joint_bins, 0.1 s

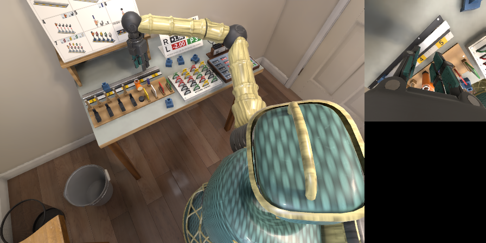R joints 118 77 77 101 99 102 -51, 650 -558 88, 0 1 -100, -97 25 0, 35. Torso joints 407. Base. Camera 232 148 817, 14 -49 -86, -97 -26 -1

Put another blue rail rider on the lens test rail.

130 136 128 131 126 130 111 79 128 128 128 128
